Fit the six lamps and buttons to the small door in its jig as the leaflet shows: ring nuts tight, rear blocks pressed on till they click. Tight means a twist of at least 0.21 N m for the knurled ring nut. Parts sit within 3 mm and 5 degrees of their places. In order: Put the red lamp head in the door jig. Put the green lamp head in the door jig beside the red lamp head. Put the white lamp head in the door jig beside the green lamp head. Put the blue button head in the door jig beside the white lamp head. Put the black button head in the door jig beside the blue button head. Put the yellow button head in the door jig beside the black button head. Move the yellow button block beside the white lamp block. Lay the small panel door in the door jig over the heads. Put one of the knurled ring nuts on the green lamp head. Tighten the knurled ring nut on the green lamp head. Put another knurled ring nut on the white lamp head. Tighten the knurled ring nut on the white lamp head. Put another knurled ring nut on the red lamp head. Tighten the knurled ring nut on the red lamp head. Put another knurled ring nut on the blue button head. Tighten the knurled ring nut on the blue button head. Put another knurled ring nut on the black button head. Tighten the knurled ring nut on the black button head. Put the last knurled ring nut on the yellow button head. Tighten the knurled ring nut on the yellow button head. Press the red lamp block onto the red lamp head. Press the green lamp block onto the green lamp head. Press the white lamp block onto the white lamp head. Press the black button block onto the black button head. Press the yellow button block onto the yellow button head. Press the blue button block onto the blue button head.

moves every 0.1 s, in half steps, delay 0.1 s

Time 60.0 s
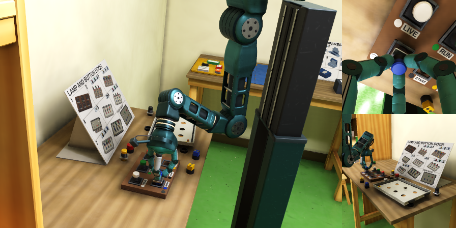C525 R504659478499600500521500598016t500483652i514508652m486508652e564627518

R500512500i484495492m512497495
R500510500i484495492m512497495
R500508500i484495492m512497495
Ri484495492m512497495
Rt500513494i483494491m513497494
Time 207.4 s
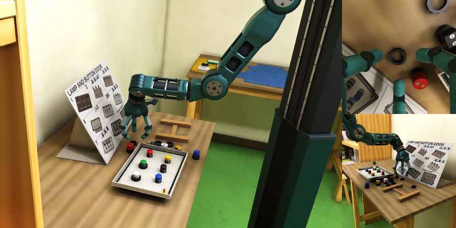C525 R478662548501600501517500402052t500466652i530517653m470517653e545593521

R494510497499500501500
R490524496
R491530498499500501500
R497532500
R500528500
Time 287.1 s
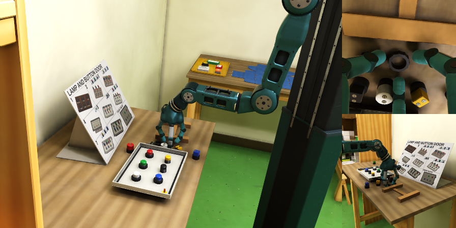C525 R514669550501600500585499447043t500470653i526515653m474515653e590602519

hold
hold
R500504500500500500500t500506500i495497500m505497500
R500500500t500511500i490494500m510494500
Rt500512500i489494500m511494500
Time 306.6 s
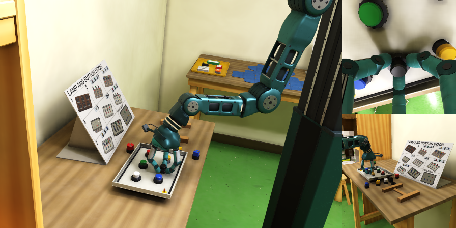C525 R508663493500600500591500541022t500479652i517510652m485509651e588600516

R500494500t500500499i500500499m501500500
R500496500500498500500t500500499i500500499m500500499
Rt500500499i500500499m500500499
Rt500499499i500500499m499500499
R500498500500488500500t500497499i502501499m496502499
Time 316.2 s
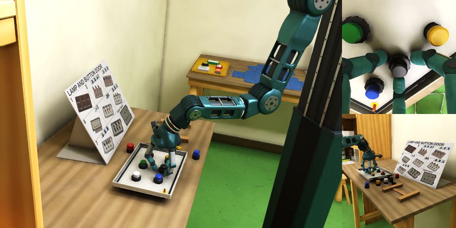C525 R507663493500600500600500498037t500472653i523513652m477513652e587600514

R500500500500502500500t500507498i492495497m508495497
Rt500516492i480488489m521488489
R501502499500502500500t500525485i469482477m531482477
Rt500526486i469482478
Rt500519490i475486485m524486485
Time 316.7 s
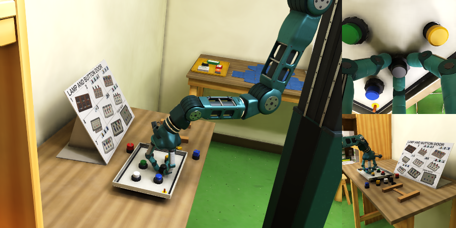C525 R507663493500600500600500497024t500479651i518510651m483510651e587600514

R500500500500502500500
hold
R500502500
R500502500500518500500
R501502499500556500500t500521490i474485483m525485484
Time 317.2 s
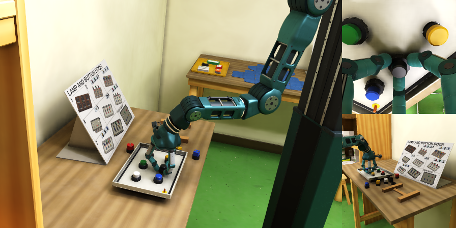C525 R507663493500600500600500494024t500479651i518511651m483510651e587600514

R501502499500584500500t500520489m525486484
R501502499500592500500t500521489
R501504499500594500500t500523487i471483480m528484480
R501504499501594499500t500526485i468481476m531482477
R501502499500594497500t500527484i467480475m533481475
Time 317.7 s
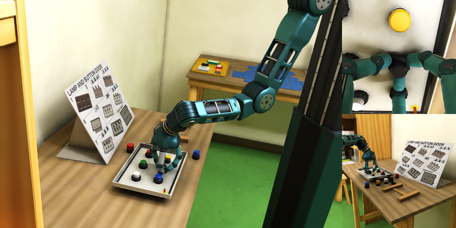C525 R507663493499600500567500426024t500479651i518510651m483510651e580597509

R501504499500594497500i467480475
R501504499501594499500
R501502499500594500500t500524486i470482477m529483477
R501502499499594499500
R501502499500594497500
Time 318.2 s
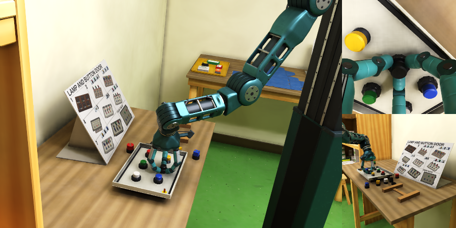C525 R507663493499600500485499401019t500482650i515509650m485509650e565589502

R501502499500592497500t500525485i469482476m531482476
R501502499500594497500
R501502499499594499500
R500504500499594499500
R501504499499594499500
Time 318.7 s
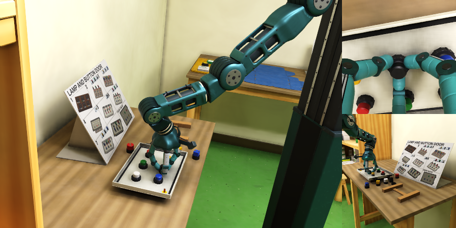C525 R507663493499600500414499449018t500482650i514508650m485509650e550577502

R503504500500592500500i470483477
R501504501500592500500
R501504501499592499500
R503506500499594499500
R503506500500594500500
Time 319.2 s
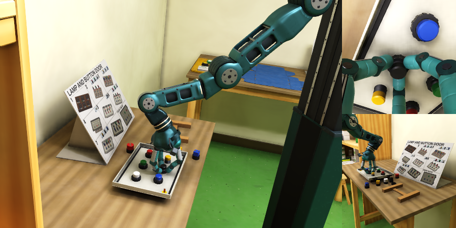C525 R507663493500600500405500533018t500482650i514508649m484509651e549579509

R503508500500590500500
R504514498500582500500
R503516500501576499500
R504516498500576500500
R504518498500576500500
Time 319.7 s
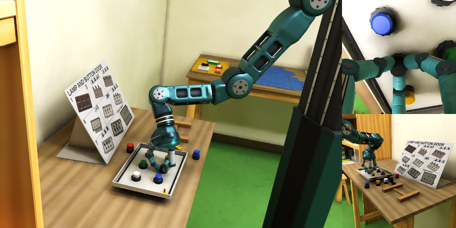C525 R507662493500600500456500590016t500485649i514508650m484509651e562589516

R504518498500576500500
R503518497501576499500
R501518499501578499500
R501520499499580499500
R503520500499578499500
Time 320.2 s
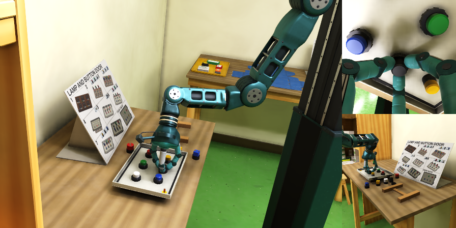C525 R507662493500600501523499597017t500485649i515509651m484509651e575596518

R503522500500578500500
R504522498500578500500
R504524498499578501500
R504524498500580500500
R506524497500566500500
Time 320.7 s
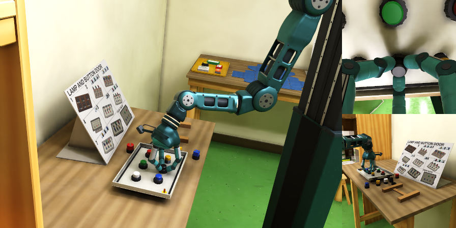C525 R507662494500600500580500560018t500486648i514508650m482510651e584599517

R508524494499538501500
Rt500520488m536479475
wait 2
R508524491t500518489i473484478m534481477
Rt500506496i486492490m521488489
Rt500491503i504502500m502499499
R508522491t500484504i512507502m494504502
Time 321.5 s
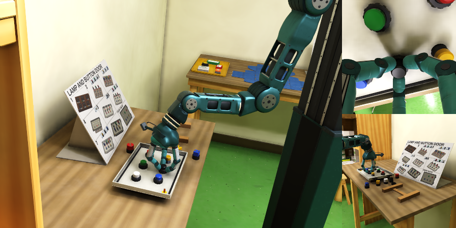C525 R506662494500600499590501543018t500486648i514508650m480511651e586600516

R505514494t500483504i513508503m492505503
R504504496t500486503i514508504m489506504
R500488500t500496501i511506503m495503501
R499472504503498503500t500501500i502501501m499501500
R502462510513488507500i498499500
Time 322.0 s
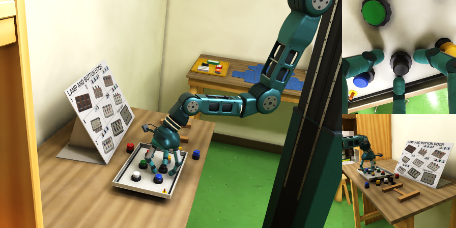C525 R507662492500600500591500540048t500468653i529516653m473516653e588600516

R502460513527474512500i496498500m501499500
R501466517546454515500
R502474521562438519500
R501482525567432521500
R503486530570430521500
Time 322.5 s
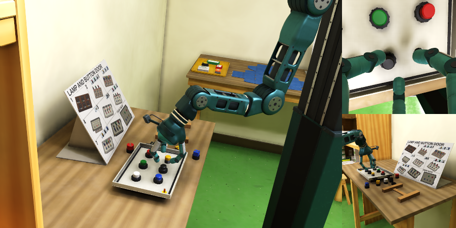C525 R508653497484594529574492567043t500470652i526515653m474515653e592601515

R504490534571428517500
R503494535571428514500
R503498535571428511500
R502500537571428511500
R502502540571428508500
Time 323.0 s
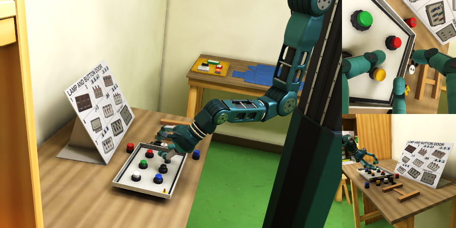C525 R507649507440558556524447581043t500470652i526515653m474515653e604603520

R502502540572428504500
R502502540571430503500
R502504540567432502500
R502504537564436499500
R500502533561440496500
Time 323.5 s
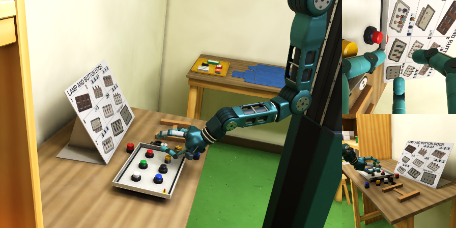C525 R506649517407524529486407534043t500470652i526515653m474515653e619602525

R499502534559442495500
R497502533556444495500
R497502533555444494500
R496502534558442491500
R496502534562438489500
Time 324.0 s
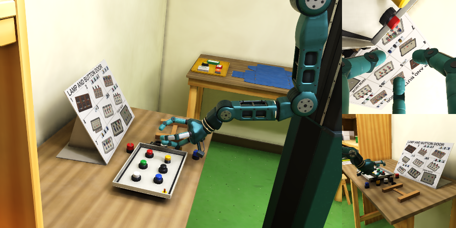C525 R506649525404524488481406471043t500470652i526515653m474515653e622602520

R496504537565434486500
R496504537567430483500
R496504537570428480500
R494508536571428479500
R494510536570428477500
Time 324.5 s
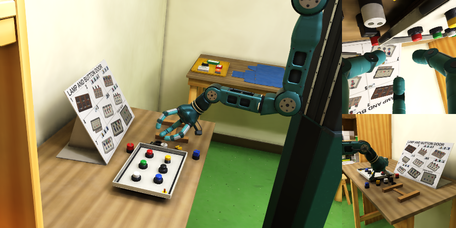C525 R506651535428554456507443418043t500470652i526515653m474515653e609603521

R494512533568428473500
R493516531567428472500
R494518530565430470500
R495520526561434469500
R495522523553442472500
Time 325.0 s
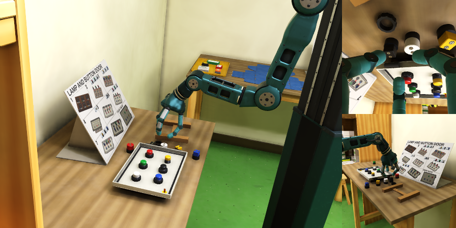C525 R505656544475592470558490419043t500470652i526515653m474515653e593601526

R497526519542454478500
R499530513531468485500
R500524508519480491500
R500512503
hold
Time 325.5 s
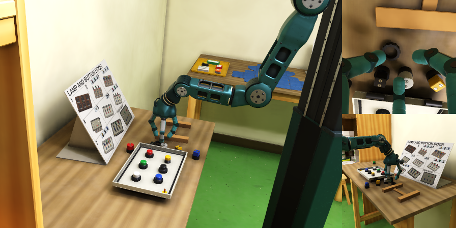C525 R505663550500600500584500446043t500470652i526515653m474515653e585599526

R500500500500500500500
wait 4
R501502499
hold
hold
R487506502499492499500
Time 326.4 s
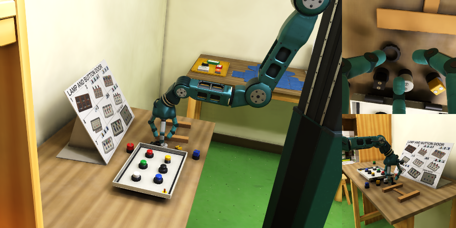C525 R505663550500600501585500447043t500470652i526515653m474515652e585599526

R476512505497486500500
R480520506499488501500
R492528503
R500530500
R501524499
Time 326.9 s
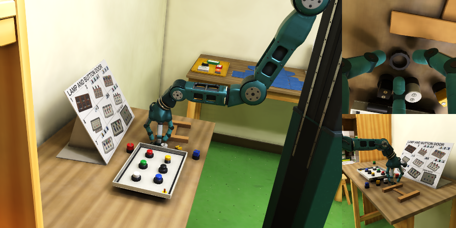C525 R502669551500600500588500453043t500470652i526515653m474515653e581598528

R501514499
hold
hold
R500504500t500502500i497499500m502499500
R500500500499502499500t500508500i493496500m507496500
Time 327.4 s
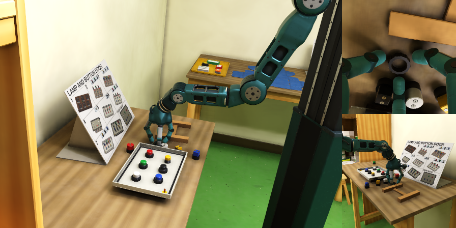C525 R502670550500600500588500453042t500470652i526515652m474515652e580598528

Rt500512500i489494500m510494500
R500500500500500500500t500512500i489494500m510494500
R500498500t500508500m508496500
R501498499t500502498i496498497m504497497
R501494499t500505496i491495494m509495494
